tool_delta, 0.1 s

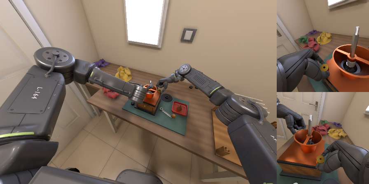R 145 443 459, -29 90 -33, -74 0 67, 12, tips 13 21 105, 12 55 106, 5 36 62, -8 34 55, -18 33 50. L 4 442 409, 34 90 29, 64 0 -77, 12, tips 13 -22 104, 13 -57 105, 5 -37 62, -8 -33 55, -18 -33 50. Base. Camera 573, 0 71 71, 100 0 0

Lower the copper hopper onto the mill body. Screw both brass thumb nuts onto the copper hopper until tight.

R501499500496500509488t500508498i501492498m500500498r500500497l501500498 L499501499495500508488t501490497i502512497m500500497r500500498l500500498 B500500500
